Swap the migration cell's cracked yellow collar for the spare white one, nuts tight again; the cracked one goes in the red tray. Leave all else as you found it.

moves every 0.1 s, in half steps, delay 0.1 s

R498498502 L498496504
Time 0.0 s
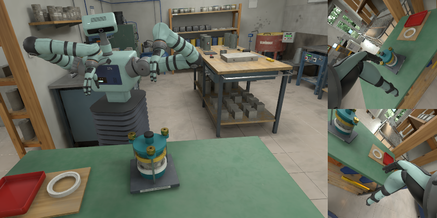C525 R404581494500600501478501402081t513490603i518589604m503590605e336524511 L488561468500600500522500598080t513510603i518411604m503411605e539558531

R498494502 L498492504
R498484504e504472514 L498484504e501482508
R498472504498500500500e505448524 L498472504498500500500e502464514
R499460506e505442524 L499460508e502452516
R499452506e505440524 L499452508e502444514
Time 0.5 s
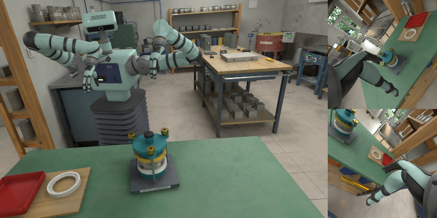C525 R405576494500600500478500402081t513490603i518589604m503590605e337515516 L488556468500600500522501598080t513510603i518411604m503411605e539551533

R498446504e503436526 L498446504e499436512
R498450502e503440524 L498448502e499438512
R498456500e502450518 L498456500e499446512
R498462500e503458512 L498462500e501454510
R498462502e503456512 L498460502e501452510
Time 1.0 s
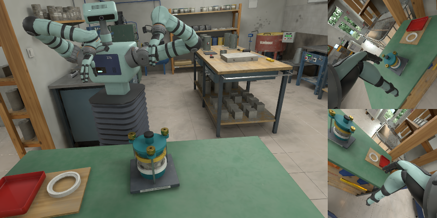C525 R405563494500600500478500402081t513490603i518589604m503590605e338499522 L488543468500600500522500598080t513510603i518411604m503411605e539535537

R498458502e504452514 L498456502e499448510
R496460504e503456512 L498460504e501452508
R496460502e503456510 L496460504e501452508
R498458502e505454509 L498458502e499448508
R498458502e505454509 L498458502e499450508
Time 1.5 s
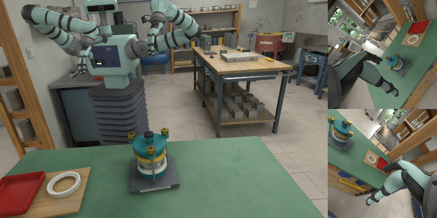C525 R405552494500600500479500402081t513490603i518589604m503590605e338486525 L488532468500600500522501598080t513510603i518411604m503411605e539520539

R498460502e505456509 L498460502e499452506
R498460500e505458507 L498460502e498454504
R498460502e503456508 L498458502e500454504
R498462502e505456505 L496460502e500454504
R498462502e505454505 L496460502e500456504
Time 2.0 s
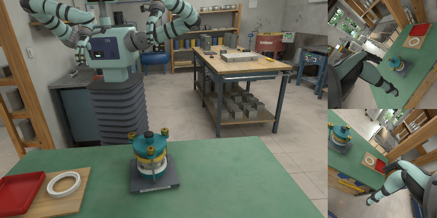C525 R405541494500600500479500402081t513490603i518589604m503590605e339473528 L488521468500600500522500598080t513510603i518411604m503411605e538506541

R496460502e505454505 L498462502e500456502
R498466502e506456503 L498466502500500500500e502462502
R498478502e506466501 L498478502e502474500
Re504482504 L498490502e502490500
L498496502e500502498
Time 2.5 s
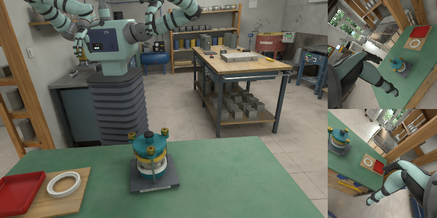C525 R405535494500600500478500402081t513490603i518589604m503590605e341463529 L488515468500600500522500598080t513510603i518411604m503411605e539498542

hold
hold
hold
hold
B502503502
B507510507
